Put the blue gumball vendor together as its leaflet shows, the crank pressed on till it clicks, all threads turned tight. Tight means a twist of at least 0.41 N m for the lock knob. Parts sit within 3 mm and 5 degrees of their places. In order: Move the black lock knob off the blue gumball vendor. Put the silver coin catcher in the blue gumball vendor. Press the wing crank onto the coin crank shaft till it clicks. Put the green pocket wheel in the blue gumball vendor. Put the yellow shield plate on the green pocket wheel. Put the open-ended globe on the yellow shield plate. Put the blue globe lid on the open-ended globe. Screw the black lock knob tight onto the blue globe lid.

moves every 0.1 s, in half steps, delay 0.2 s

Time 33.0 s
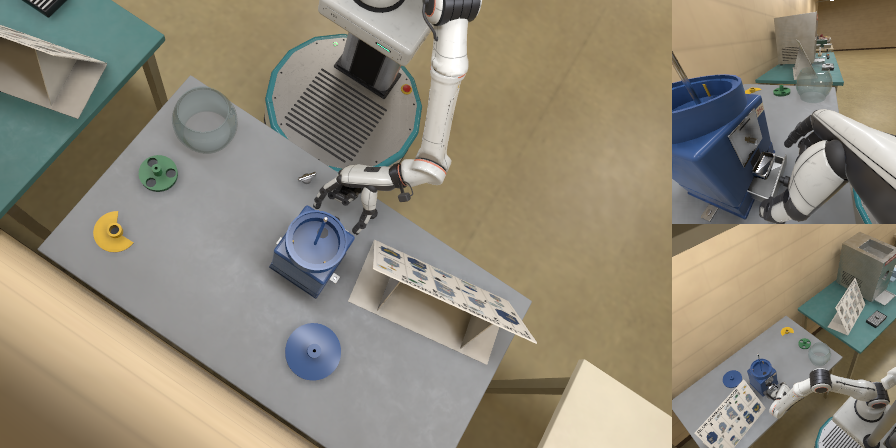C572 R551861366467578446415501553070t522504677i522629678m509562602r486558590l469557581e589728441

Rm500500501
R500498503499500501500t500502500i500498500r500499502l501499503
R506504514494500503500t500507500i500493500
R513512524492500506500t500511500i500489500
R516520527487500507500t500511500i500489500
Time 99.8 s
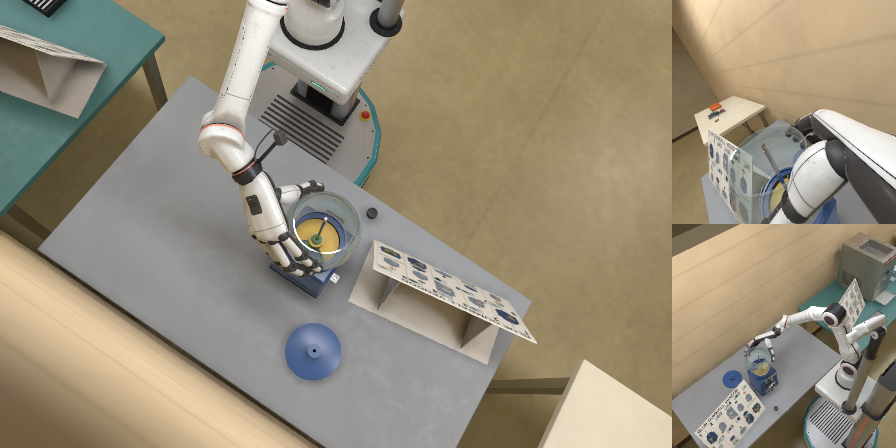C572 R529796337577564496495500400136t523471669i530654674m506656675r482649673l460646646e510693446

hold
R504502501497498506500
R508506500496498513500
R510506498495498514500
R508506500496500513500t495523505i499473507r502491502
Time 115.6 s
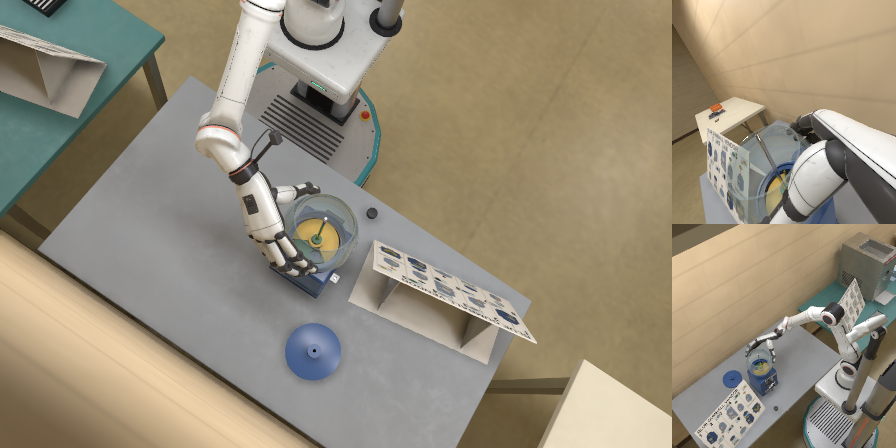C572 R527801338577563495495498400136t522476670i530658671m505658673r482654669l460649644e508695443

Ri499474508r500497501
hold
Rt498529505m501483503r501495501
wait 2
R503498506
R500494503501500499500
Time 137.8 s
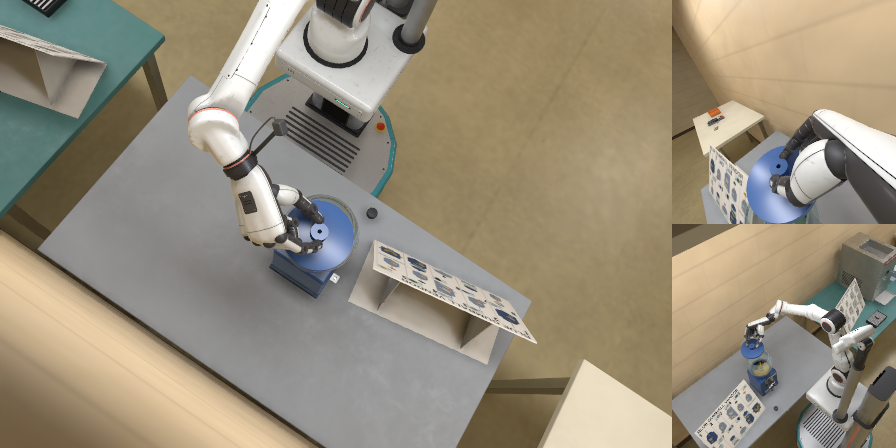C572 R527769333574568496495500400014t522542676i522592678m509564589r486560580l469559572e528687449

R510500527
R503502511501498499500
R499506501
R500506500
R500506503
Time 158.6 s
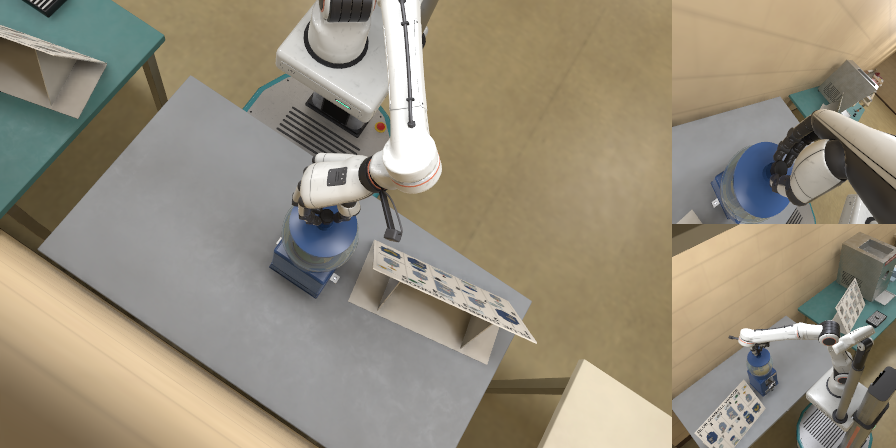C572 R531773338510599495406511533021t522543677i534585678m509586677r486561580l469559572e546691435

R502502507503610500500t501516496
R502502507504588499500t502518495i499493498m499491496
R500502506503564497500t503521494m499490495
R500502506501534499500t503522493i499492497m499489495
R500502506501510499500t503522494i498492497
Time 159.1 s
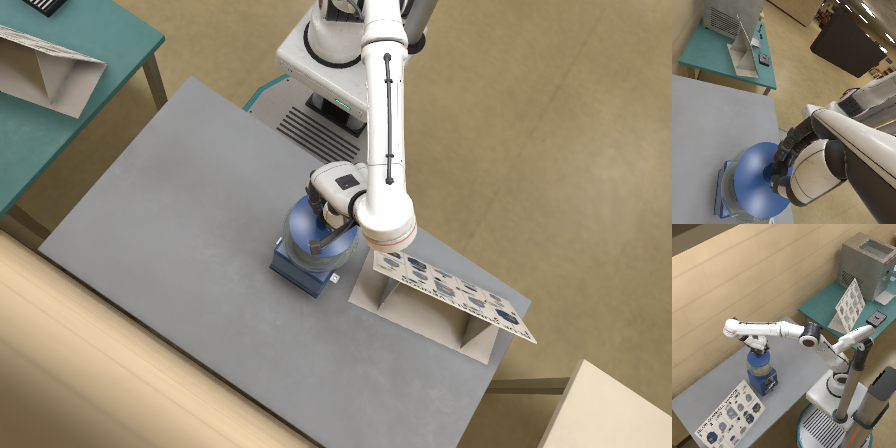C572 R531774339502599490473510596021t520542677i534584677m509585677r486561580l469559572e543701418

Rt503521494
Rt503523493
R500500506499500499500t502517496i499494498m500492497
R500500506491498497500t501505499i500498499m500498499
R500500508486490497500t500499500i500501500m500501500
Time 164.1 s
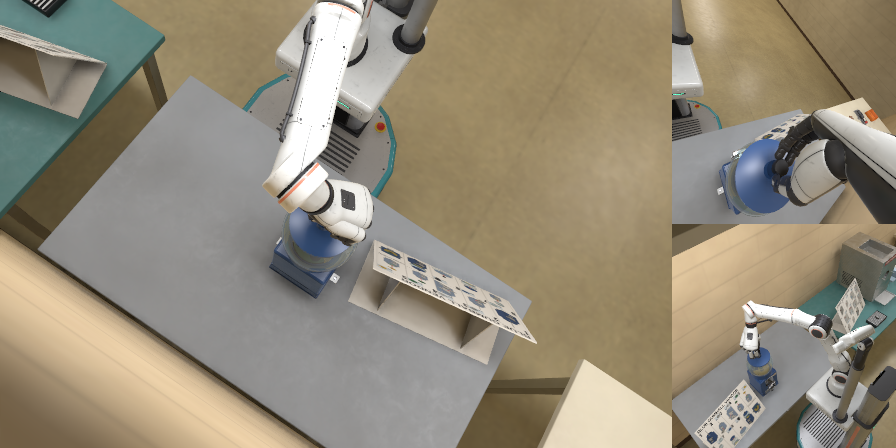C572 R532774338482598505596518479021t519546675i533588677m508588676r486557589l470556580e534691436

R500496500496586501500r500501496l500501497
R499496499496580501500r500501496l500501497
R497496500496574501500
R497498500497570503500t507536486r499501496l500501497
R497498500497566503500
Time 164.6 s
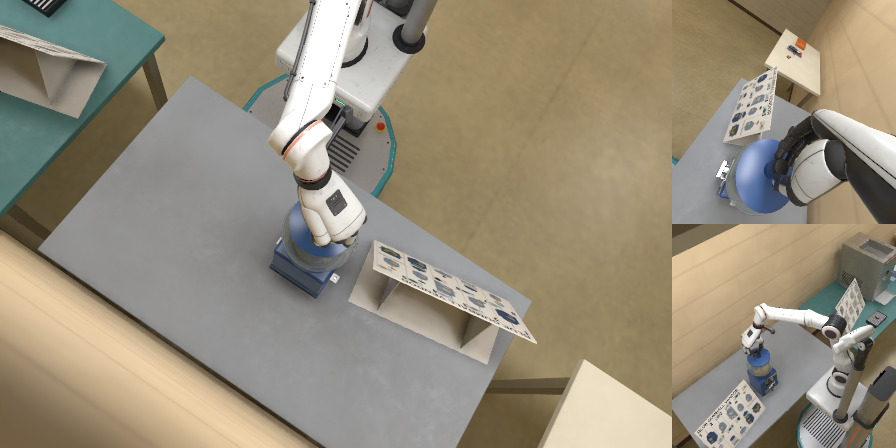C572 R532774338492598516553518417021t520546676i534588677m508587676r486558583l470558575e538685451

R496498501497566503500
R496498501499564504500r500502498l500501499
R496498501499562504500
R496498501500562503500
R494498503500564503500
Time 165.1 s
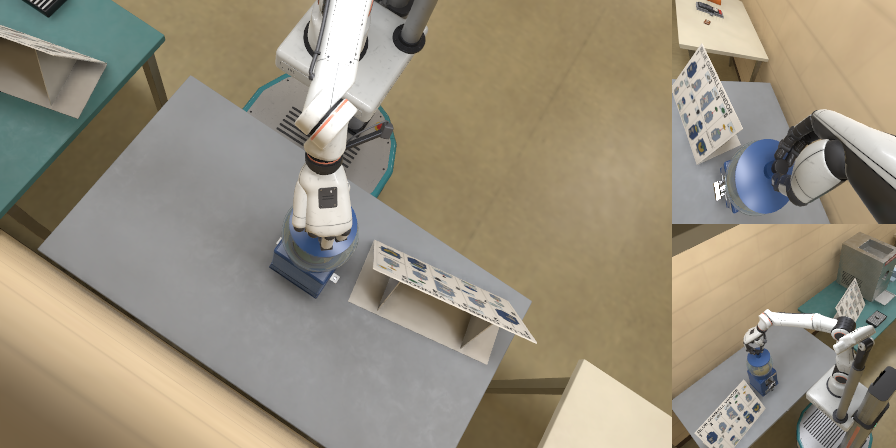C572 R532774338502598517495517402021t520545676i534588677m508587676r486560580l469560573e541683460

R494498503500564503500
R494498503501566504500
R494498503503570503500
R493498504503580503500
R492498506503590503500
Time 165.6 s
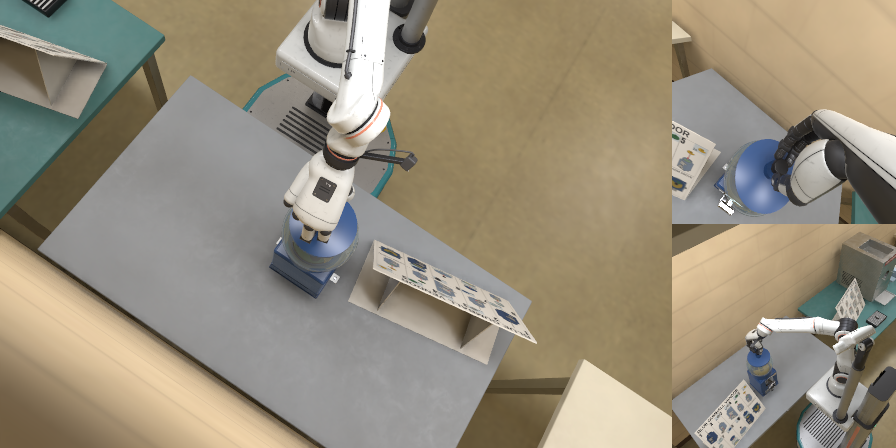C572 R532774338511599513444517419021t521546676i534588677m508587676r486560579l469560573e542683460

R492498506503596503500
R493498507503606500500
R493498507503612500500t505535486m500487495r499501500
R494498509506614500500
R497498509506614500500
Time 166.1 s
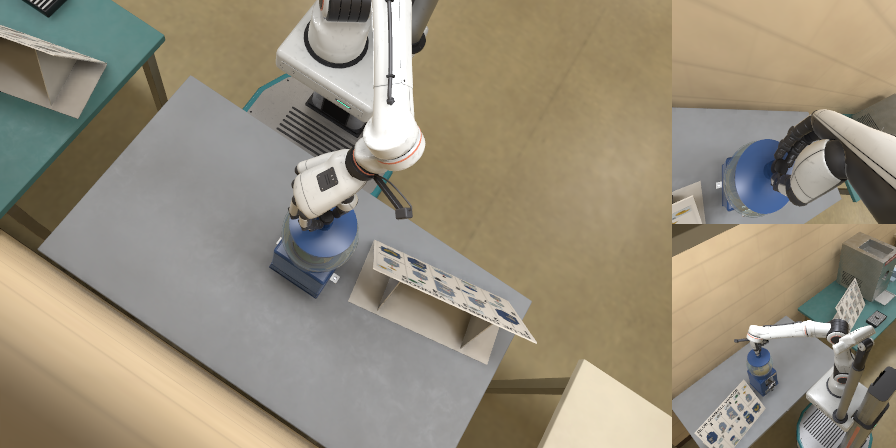C572 R532774338518598499402518493021t521545676i534588677m508586676r486560579l469560573e545687446

R497498509504612499500t505534487i497485495m500488495
R497496509503612497500
R500496508503612497500t505533488i498487496m500489496
R502498507503614497500t505532488m500490495
R502498507501610499500t505531489m500490496
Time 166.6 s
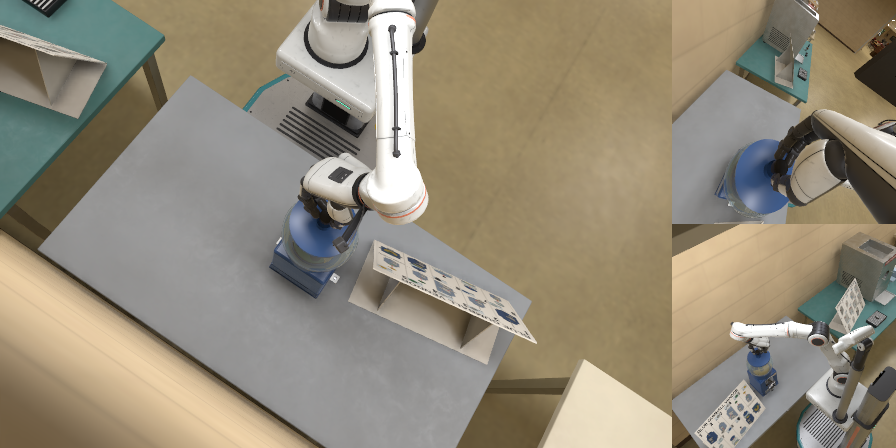C572 R532774338507598483456518588021t521545676i534588677m509586677r485561580l469560573e544696426

R502496507500604497500t505529490i497488496
R503496506500600497500i497489496m499490496
R501496504499592496500m499491496
R501496504499572496500
R503496506499554496500t506530489i498487496m500490496
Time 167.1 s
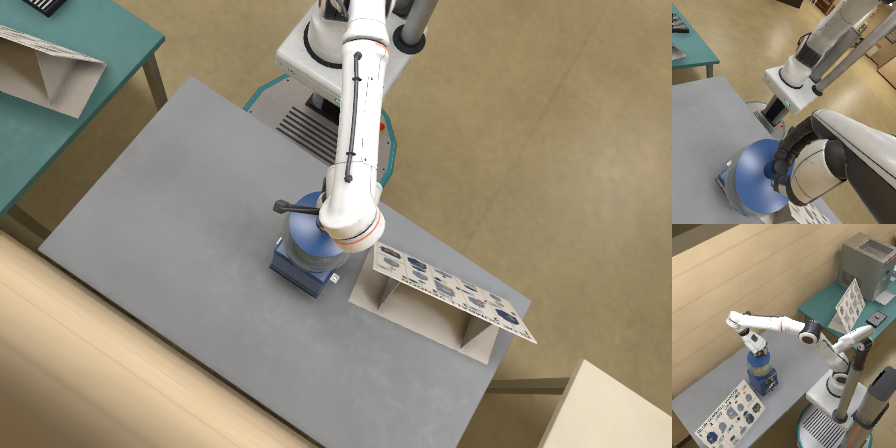C572 R532774338490598485547518587021t520545676i533588677m508587677r485561580l469560573e537700420

R502496507497530497500t506532488i498486495m500489495
R502496507t507534487m500488495
hold
hold
R500496508499498499500t503518495i499493498m500494498
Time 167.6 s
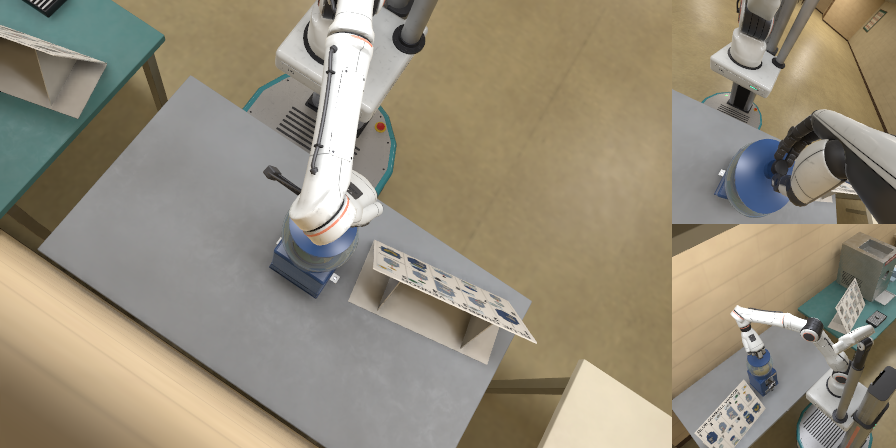C572 R532774338487598487567518572021t520545676i533587677m508586677r485561580l469560573e535699421

R500496508499492499500t499500500i500499500m500499500
R500496508501478499500t500499500i500501500m500501500
R499496507500458500500t500499500i500502500m500502500
R497498506500436500500t500500499i500503500m500503500
R497498506500420500500t499499499i500504500m500503500
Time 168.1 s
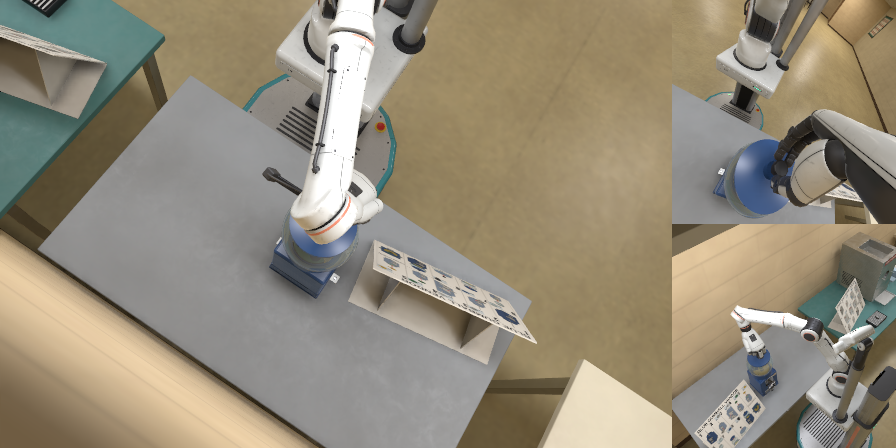C572 R532774339490598486558517580025t520541677i534588677m508587677r485561580l469560573e536699421

R497498503500404500500t500493499i500509500m500509500r500499502l501497503
R496498501501394501500t500492500i500507501m500508501r500497509l500498504
R494498503501390501500t501494500i500505501m501506501r500499507l501497507
R494500503501390501500t501499501r500499504l501499504
R494498500500390503500m500501500r500500503
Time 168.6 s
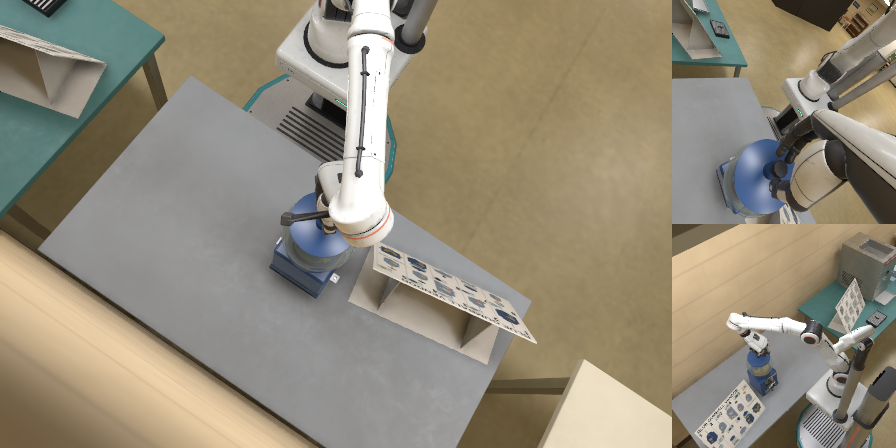C572 R532774339507598483468519593043t521533676i534598678m508597678r485558587l469557577e543697424

R496498499500390503500m500501500r500500503l501500502
R496496499500390503500t500501500r500500503
R496496499499390501500r500500503l500500502
R499496499497388500500r500500503l500500502
R501496499497388500500i500501500r500499502l500500502
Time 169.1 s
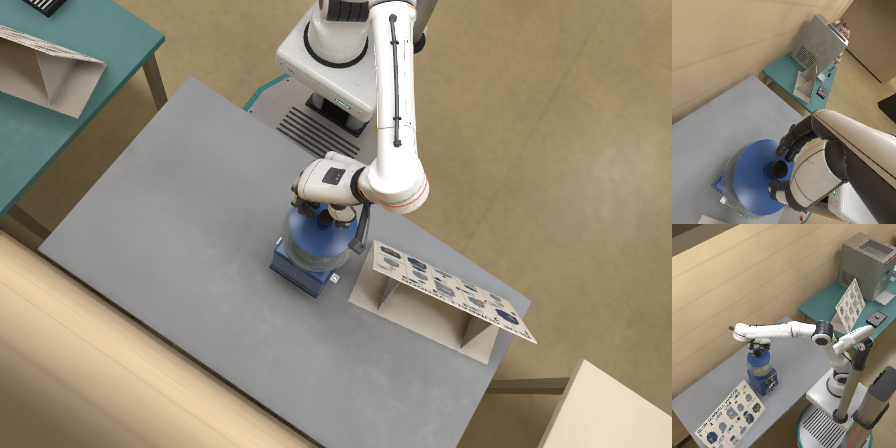C572 R531774338517598495406518530043t521534677i534598678m509598678r486558590l470556581e545688441

R501496499497394500500r500499502l501500502
R501498499497400500500
R501498499496408499500l501499501
R503496500496416499500
R501496501496424499500
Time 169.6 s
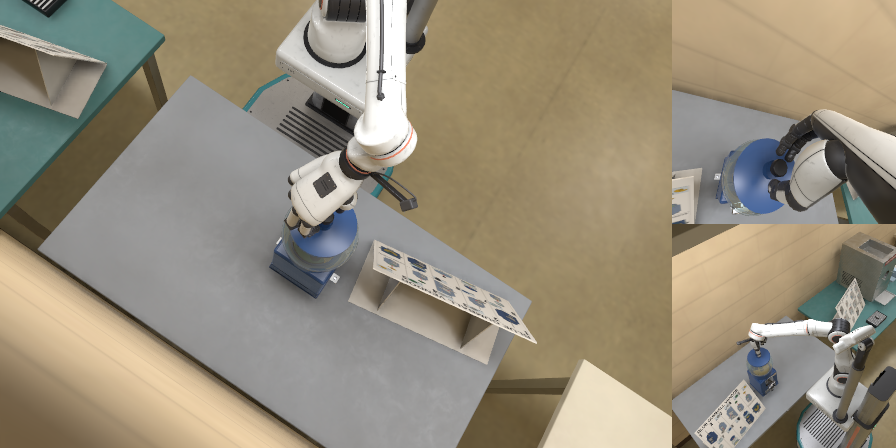C572 R531775338512598514430519431043t521534677i534599678m509599678r486557594l470556584e543684457

R500496503496430499500
R500496500496434499500
R501496501497436497500
R501498501497438497500
R501498501497436497500
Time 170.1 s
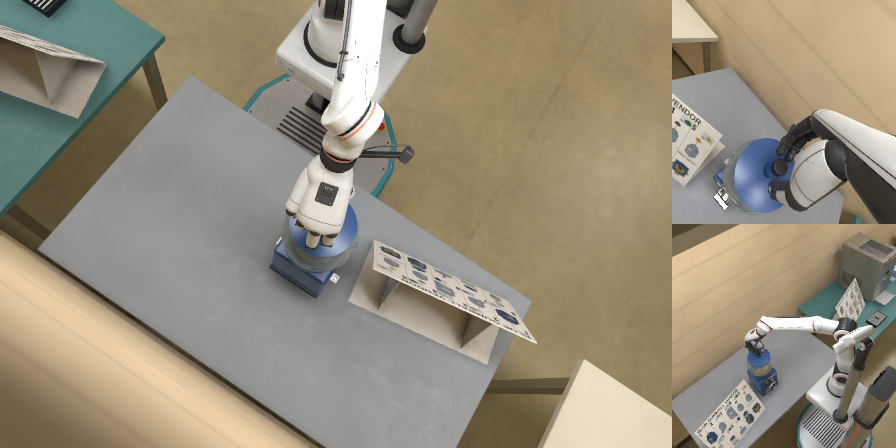C572 R532774338501598518488518402043t521534677i534599678m509599678r486557594l470555584e541683460

R501496501499438496500
R501496501500436497500
R501498504500432497500
R501500504500430497500
R501498504500426497500
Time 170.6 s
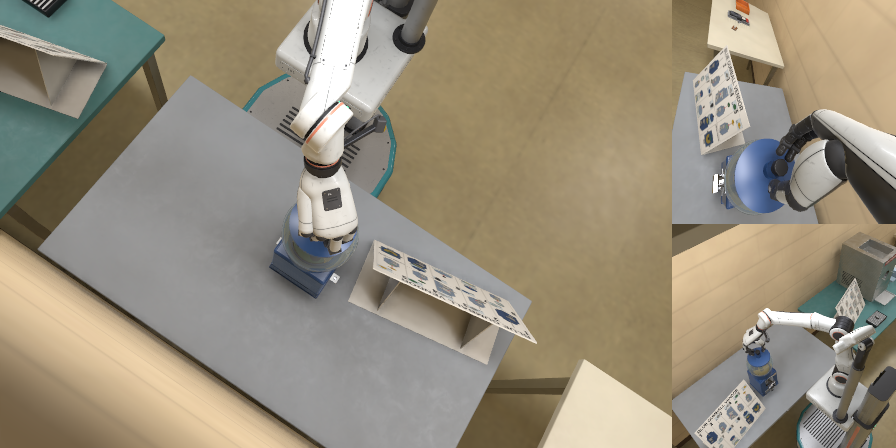C572 R532774338491598516541518410043t521534677i534599678m509599678r486557594l470555584e539685454

R503498503500420497500
R501498504501418496500
R500500506503410497500
R500498506501408499500
R502498507501408499500
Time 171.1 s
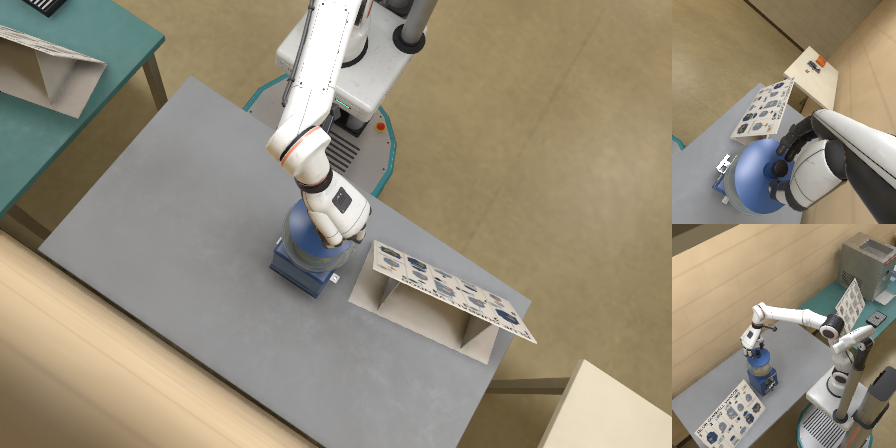C572 R532774338483598504594518469043t521534677i534599678m509599678r486557594l470555584e535689440

R500498508504410499500
R499500507504424499500
R500500503503442500500
R500500503504470501500
hold
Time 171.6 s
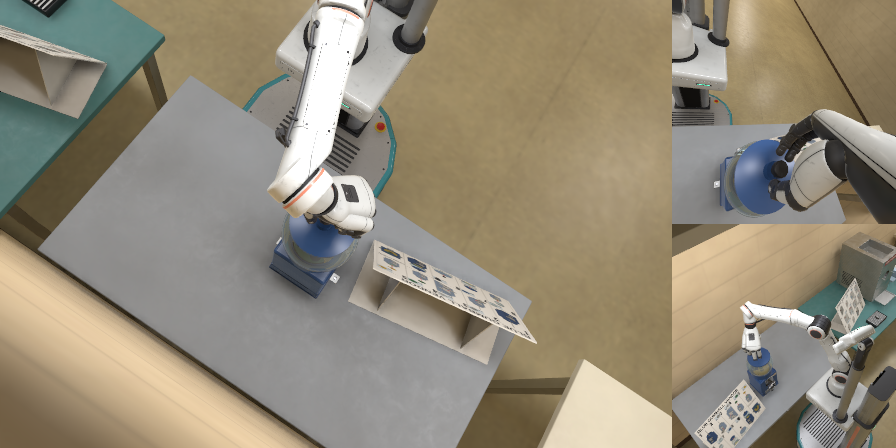C572 R532774339484598491591518538043t521534677i534599678m509599678r486557594l470555584e534695427

hold
hold
Rt500506500i500495500m500495500
R499498504500504500500t500511500i500490500m500490500
R499498504500510500500t500512500i500488500m500489500
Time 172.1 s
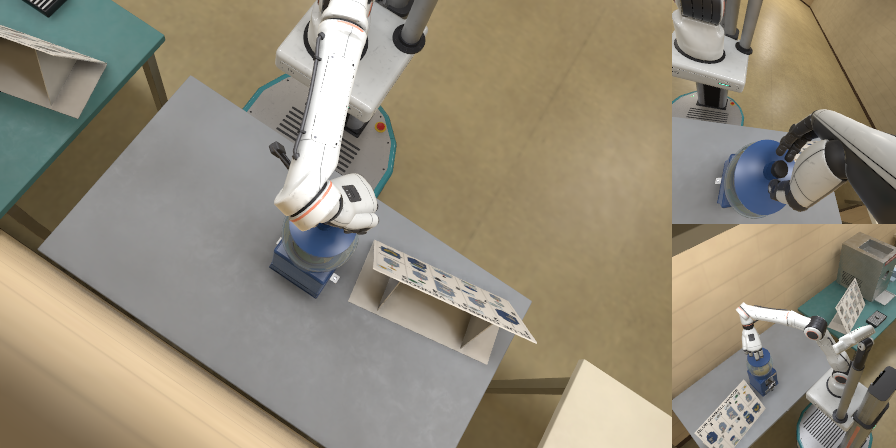C572 R532774339484598492587517545043t521534677i534599678m509598678r486557594l470555584e534696425

R500496503500520500500t500505499i500498500m500498500r500500499
R501498501499548499500t502514495i499497498m500497497r500500497l500501498
R500498500499576499500t504528490i498491496m499490494r500500496l501501496
R500496500499588499500t505536486i498485495m499486493r500500496
R501496501497592500500i498486495r500500496l501501496
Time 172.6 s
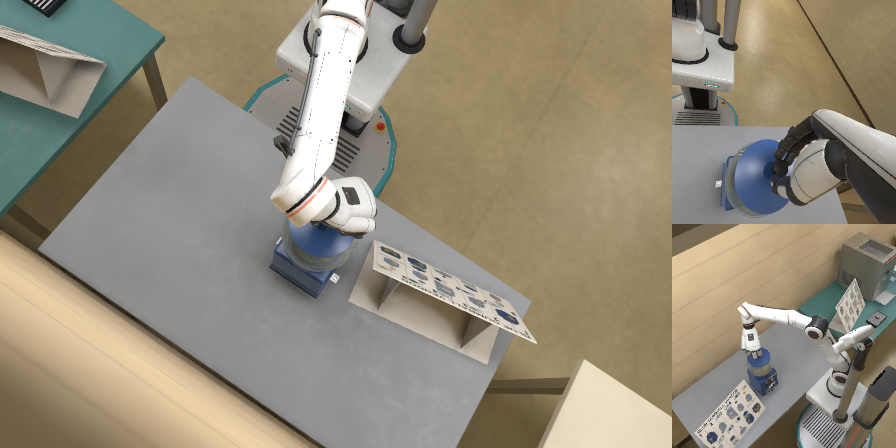C572 R532775338482598497596518520024t519544676i533589677m509589676r486557592l470556583e533694430

R500494500496590501500t506535487i498484495m499485494r500500496l501501497
R500494500496590501500r500501496l501501497
R499496499494584500500t507535487r500501496l500501497
R499496499494580500500r500501496l500501497
R497496500496576501500
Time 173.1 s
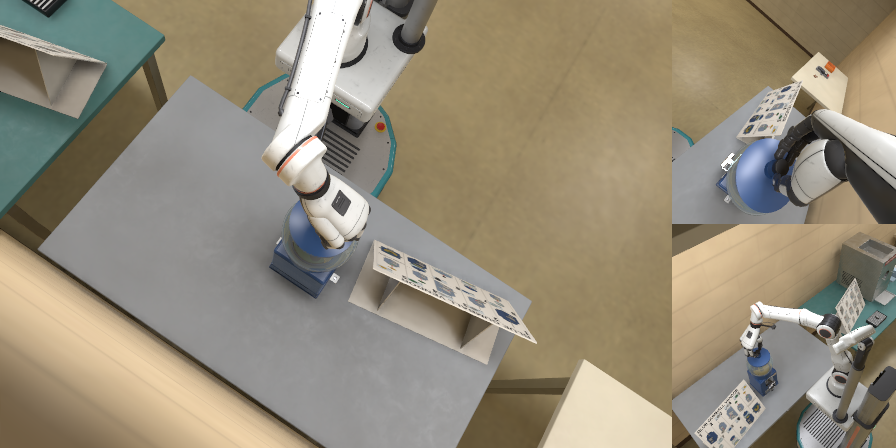C572 R532775338487598513574518436021t519546676i534588677m508588676r486558585l470558577e536687446

R497496500497570503500m500486495r500501496l500501497
R497496500497566503500
R497496500497566503500
R497498500497564503500t507535486r499502499
R496498501499562504500
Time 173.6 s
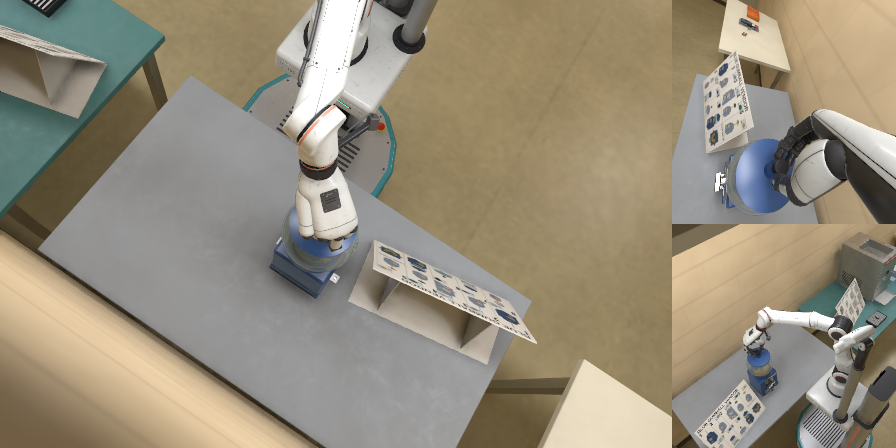C572 R532774338497598518524518405021t519546676i534588677m508588676r486559580l469559573e540684457

R494498500500562503500
R494498500500562503500
R496498501500564503500
R494498503501568504500
R493498502503570503500i496483494r500501499
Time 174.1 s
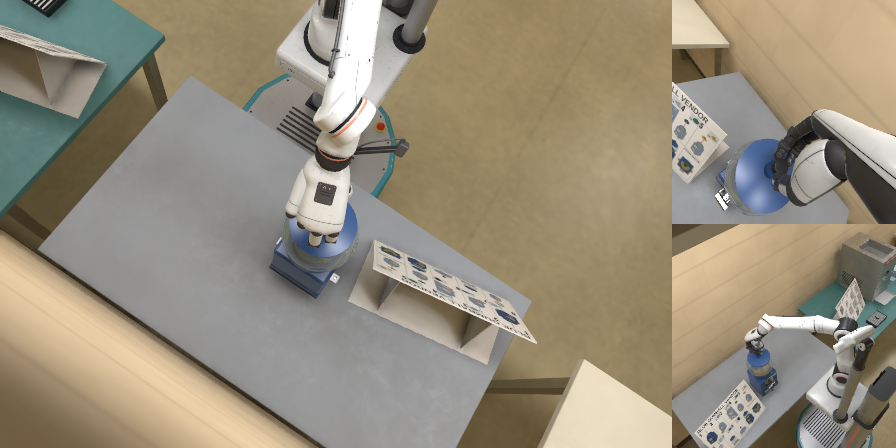C572 R532774338508598515460517410021t520546676i534588677m509588676r486560580l469559573e542683461

R493498502501578501500
R493498504501588501500
R492498506503596503500
R493498507504606501500
R493496507504612501500
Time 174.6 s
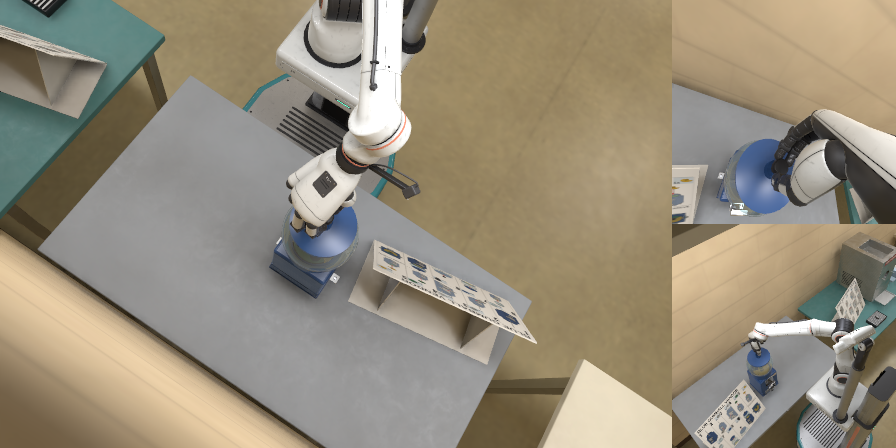C572 R532774338517598505409517463021t521545676i533588677m508587676r486561580l469559572e544685454

R494496509504612501500
R494496509503612500500t505534487i497484495m500488495
R497496509504612499500
R497496509504614499500
R500496508503614497500t505533488i498485495m499489496
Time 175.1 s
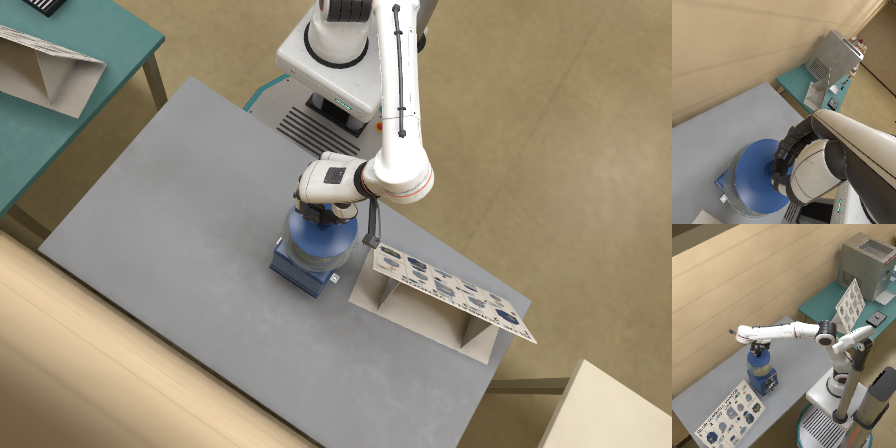C572 R532774338514598489417518553021t521545676i533588677m509587676r486561580l469559572e545692433

R500496508501614499500t505531489i498486495
R503496508500610497500t505530489i498487495m500490496
R503496508500606497500t506529490i498488496m500491496
R502496507500598497500t506528490
R503496506500592497500t506529490
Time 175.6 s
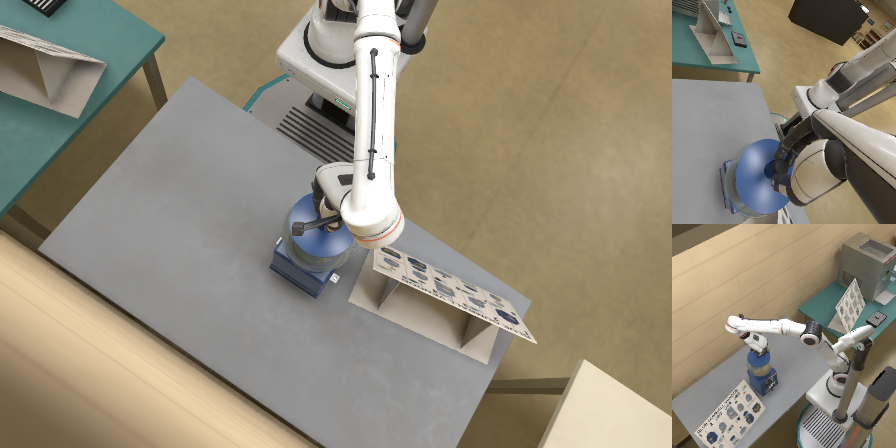C572 R532775338498598482505518598021t520545676i534587677m508587677r486561580l469559572e540699420

R502496507499572496500
R502496507499554496500t506531489m500490496
R502496507497528497500
R502496507499510499500
hold
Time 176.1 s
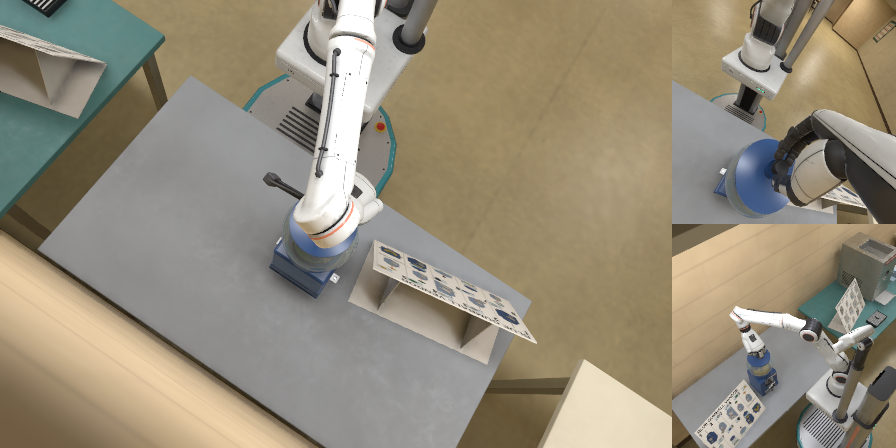C572 R532775338488598488566517573021t519545676i534587677m508587677r486561580l469559572e536699421

hold
R500496508499498499500t505524493i498491497m500493497
R500496508499494499500t502508498i499497499m500497499
R500496508500478500500t500499500i500501500m500501500
R499496507500458500500
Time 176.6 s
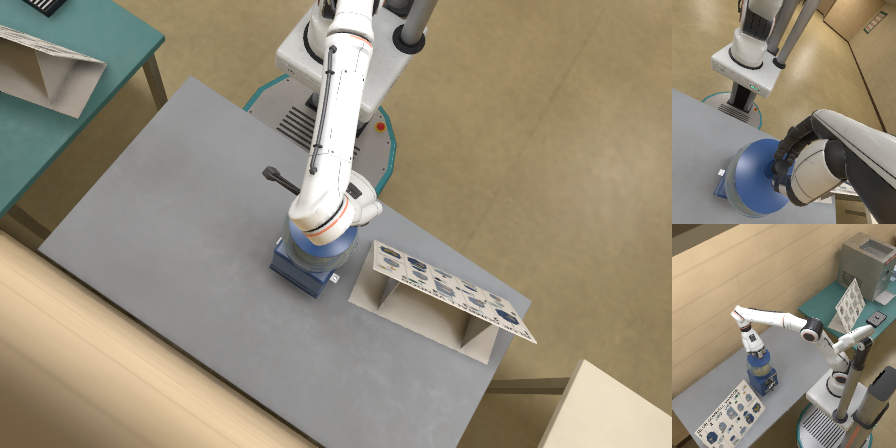C572 R532775338488598487566518573021t519544676i534587677m508587677r486561580l469559572e535699422

R496496507500436500500t499500499i500502500m500503500
R497498506500420500500t499500499i500503500m500503500
R497498503501406501500t499495499i500506500m500507500r500499502l500499502
R497498503501396501500t500492500i500508501m500508501r500496505
R494498503501388501500t501493501r500497509l501497507
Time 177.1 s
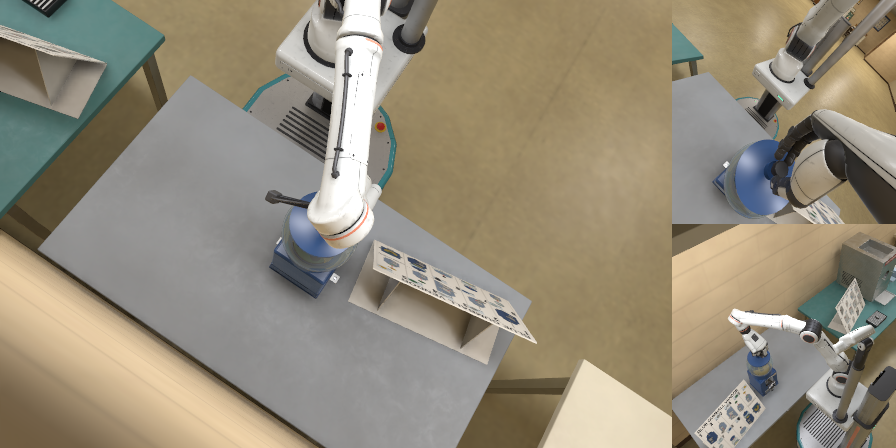C572 R532774339497598482519518596029t520540676i534590677m508590677r486561580l469559572e540699421

R493498502500388503500t502497501i500504501m500504501r500499506l501498505
R493498502500386503500t501500500r500500504
R494498500500390503500t501501500i500501500r500500503l500500502
R496496499500388503500l500500502
R497496497499388501500r500500503l501500502
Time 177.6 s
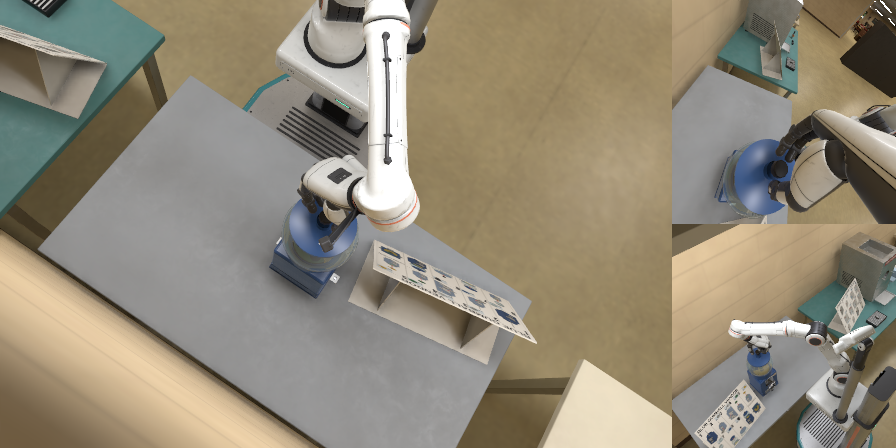C572 R531775339515598490420518557043t521534676i534598678m508599678r486557589l469556579e545692433

R499496499499388501500r500500503l501500502
R499496499497388500500r500500503l501500502
R501496499497394500500l500500503
R501496499496400499500
R503496500496406499500
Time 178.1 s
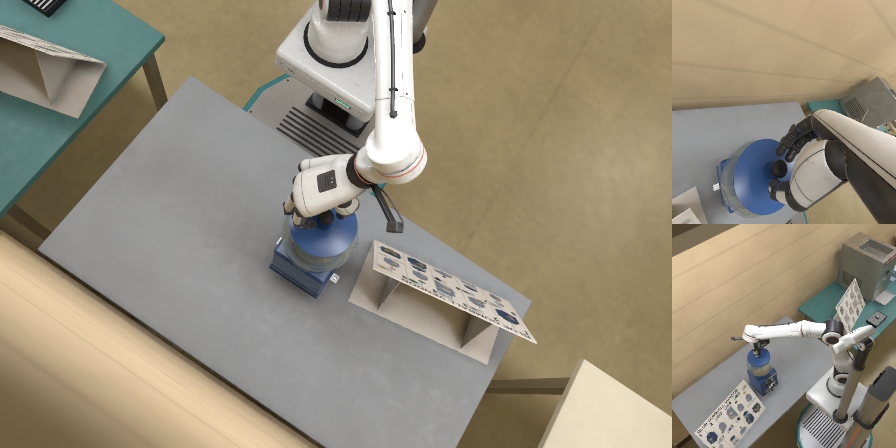C572 R531775338517598507407518469043t521534677i534598678m508599678r486557593l470556583e543685452

R501496501496414499500
R501496501496426499500
R500498500496430499500l501499500
R500496500496434499500
R501496501497436497500
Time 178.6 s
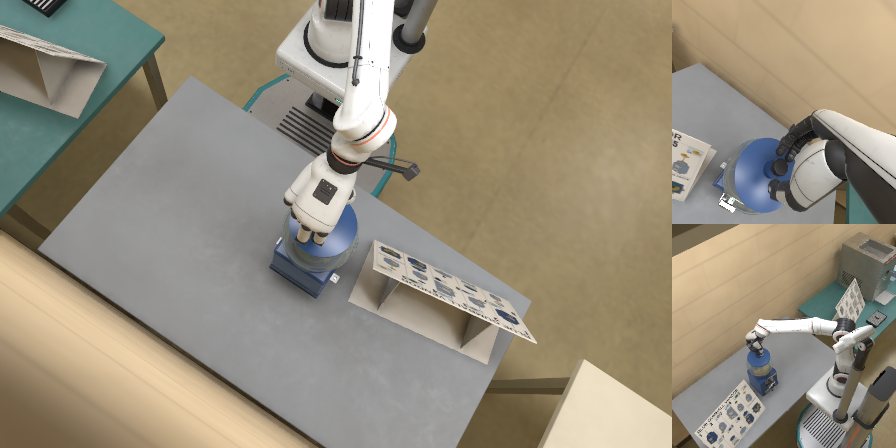C572 R532775338506598518465519408043t521534677i534598678m508599678r486557594l469556584e542684460

R501496501497438497500
R501498501497440497500
R503498503497438497500
R501498504499434496500
R500498503500434497500
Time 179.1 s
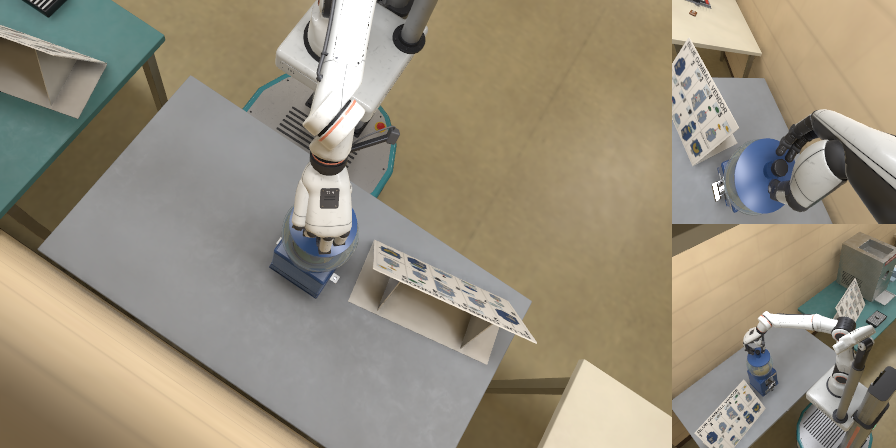C572 R532774338496598517517518403043t521534677i534598678m508599678r486557594l470555584e540684457

R500498503500430497500
R501498504500424497500
R503498506500420497500
R503498506501418499500
R500498506501412499500
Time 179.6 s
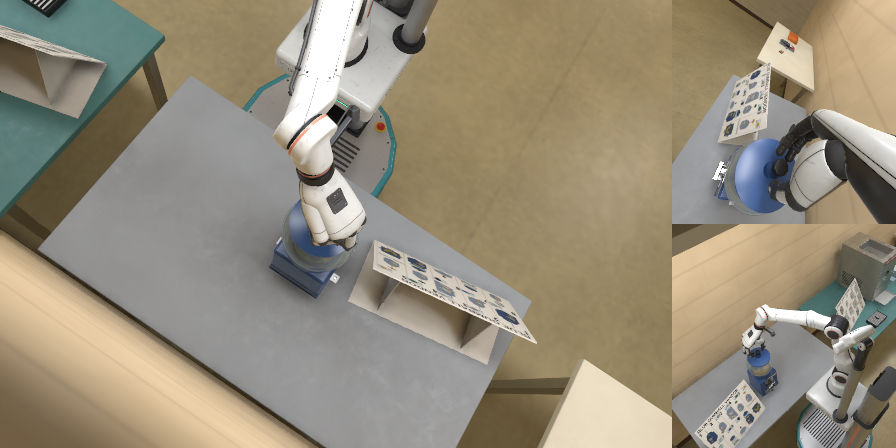C572 R532774338485598509579518441043t521534677i534598678m508599678r486557594l470555584e536687446

R500498506503408497500
R500500506504408499500
R499500507503410500500
R500500508503424500500
R500498506504444499500
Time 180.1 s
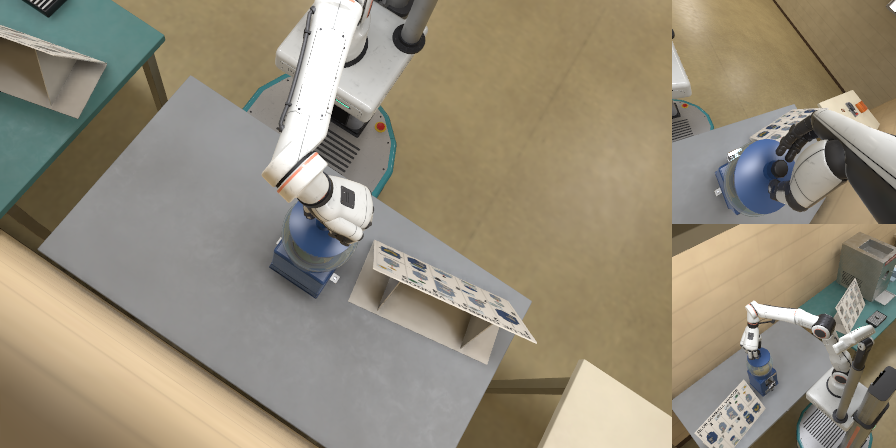C572 R532774338482598496598518512043t521534677i534598678m508599678r486557594l470555584e534693431

R499498504506470500500
R500500503504490501500
hold
hold
R499498504500502500500t500503500i500497500m501498500
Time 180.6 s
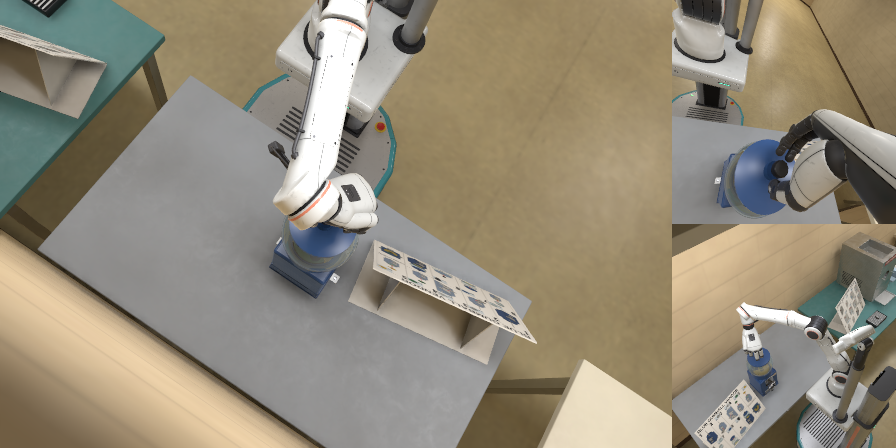C572 R532775339485598492587517546043t521534677i534598678m508599678r486557594l470555584e534696425

R499498504500504500500t500508500i500492500m501492500
R499498504500510500500t500512500i500488500m500488500
R500498503500520500500t500505499i500497499m500498499
R500496500499548499500t502515496i499494498m499495497r500500497l500501497
R500498500499576499500t503528490i498490496m499490495r500500496l501500496
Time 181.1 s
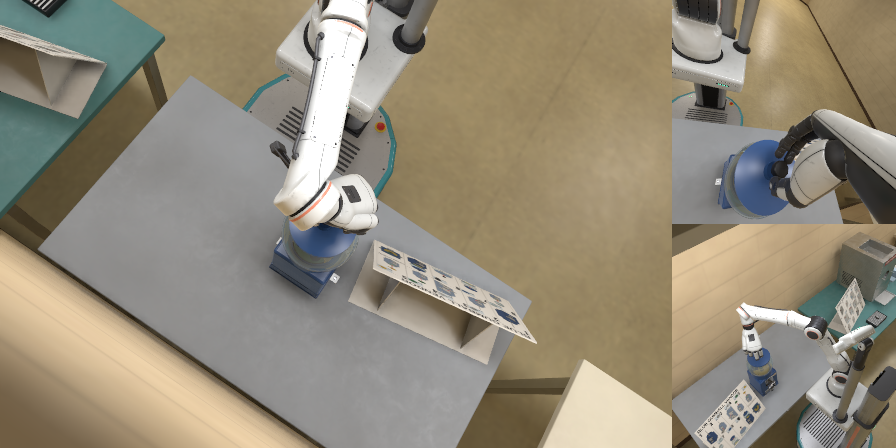C572 R532775339484598493590518540027t521541677i534589678m509589678r486557594l470555584e534696426

R500496500497588500500t505537486i498484495m499485494r500500496l501501496
R500496500497590500500t506534487r500500496l501501496
R500496500497590500500t507535487i497483495m500486495r500500496
R500496500497588500500r500501496l500501497
R500496500496586501500r500501496l500501497
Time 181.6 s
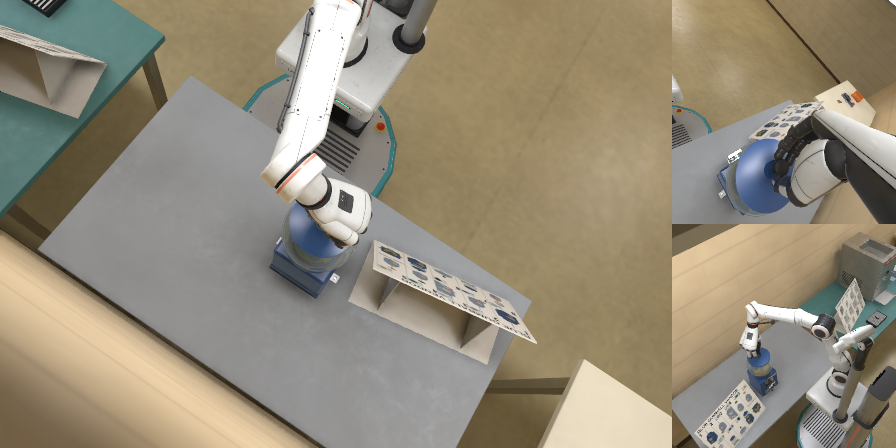C572 R532775338484598509591518463021t519545675i534588677m508588676r486557587l470557578e534689439

R497496500494582503500i497483494r500501496l500501497
R497498500494576503500
R497498500497572503500r499501497l500501497
R496498501497568503500
R496498501497564503500
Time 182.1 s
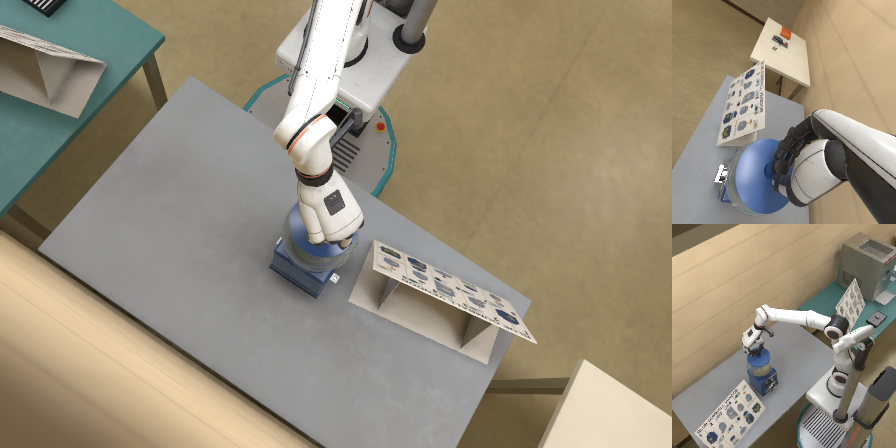C572 R532775338493598516547518414021t519545676i534587677m509587676r486558583l470558575e538685453

R496498501499564504500t507535487i497484494r500502498l500501499
R496498501500562503500
R494498503500562503500
R494498503500562503500
R494498503501564504500
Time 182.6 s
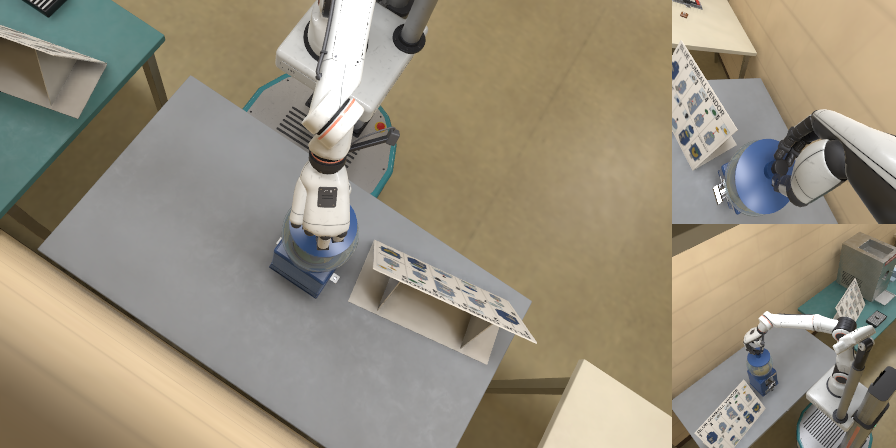C572 R532775338503598517489517402021t520545676i534587677m509587676r486560580l469560572e541683461

R494498503503568503500
R494498503501570501500t506533487r499501500
R493498504501578501500
R493498504503586503500
R494498506504596501500
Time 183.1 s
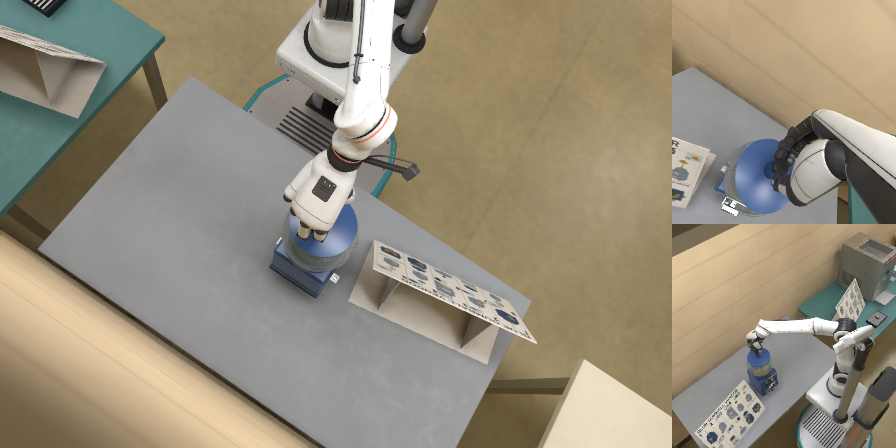C572 R532775338513598511433517428021t521545676i534588677m509587676r486561580l469560572e543684459

R493498507504606501500
R494498509504610501500
R496498507504614501500
R497498509504612499500
R497498509503614497500
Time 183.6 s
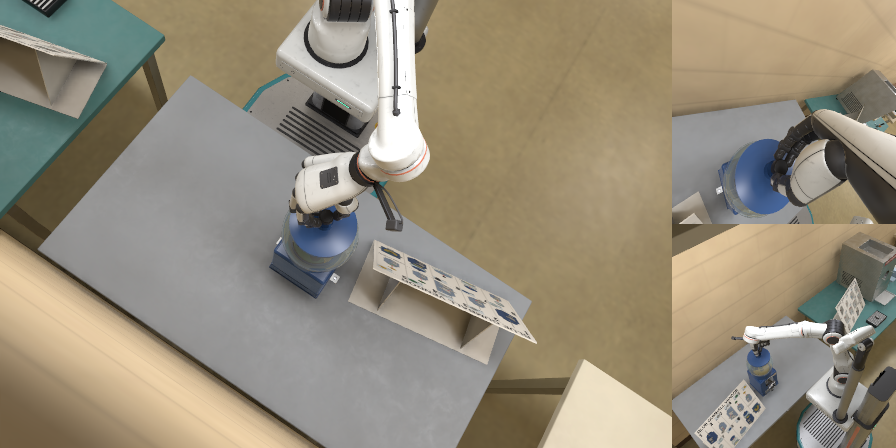C572 R532775338517598496402517513021t521544676i534587677m509586676r485561580l469560572e545688441

R500496508503614497500
R500496508503612497500m499489495
R502496507503614497500
R502496507501612496500
R504496507501606496500
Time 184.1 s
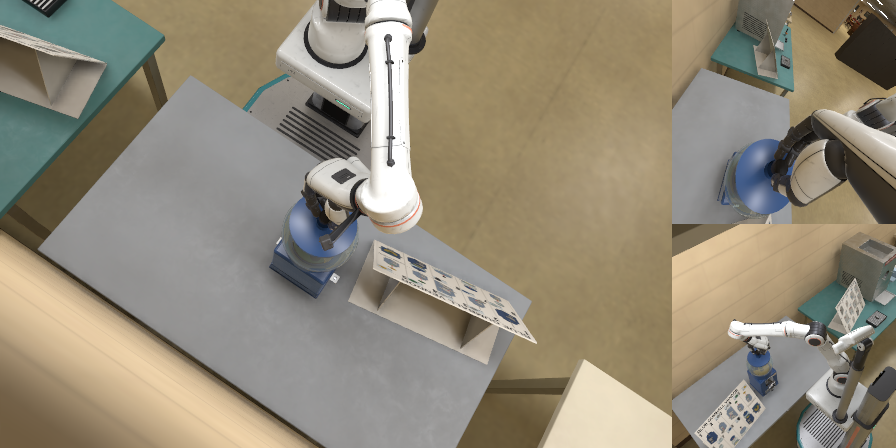C572 R532775338504598483465518592021t520544676i533587677m508586676r485561580l469560572e543697423

R504496507499600496500
R503496506499592496500
R503496506499574496500
R503496506499552496500
R502496507499528496500
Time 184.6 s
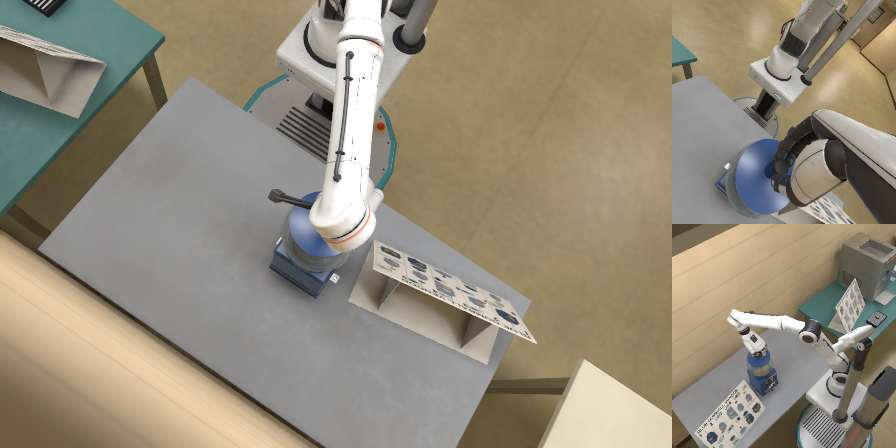C572 R532775338488598487557518580021t519545676i533587677m508586676r485561580l469560572e536700420

R502496507499510496500
hold
hold
R502496507499498499500t506526491i498488496m500491496
R500496508499492499500t502509498i499496499m500497499
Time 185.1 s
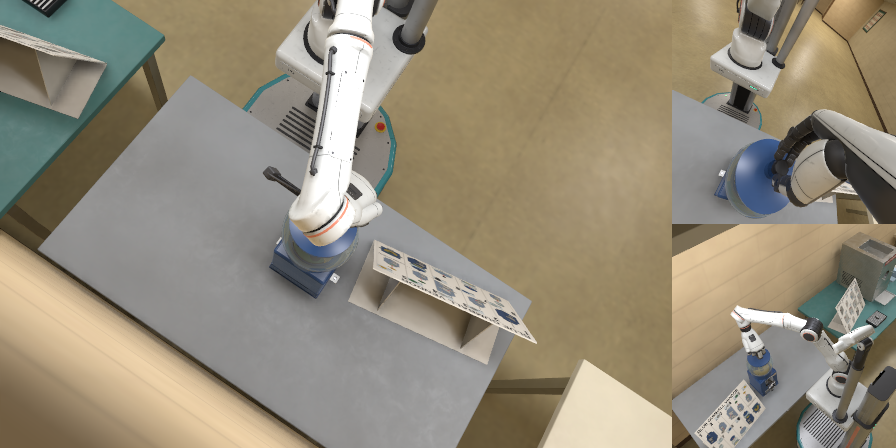C572 R532775338487598488567517572021t519545676i533587677m508586676r485561580l469560572e535699421

R500496508499476499500t500499500i500501500m500501500
R499496507500458497500t500499500
R497496506500436497500t500500499i500502500m500503500
R499498504500418500500t499500499i500503500m500503500
R499498504500404500500t500496499i500507500m500507500r500499502l500499502
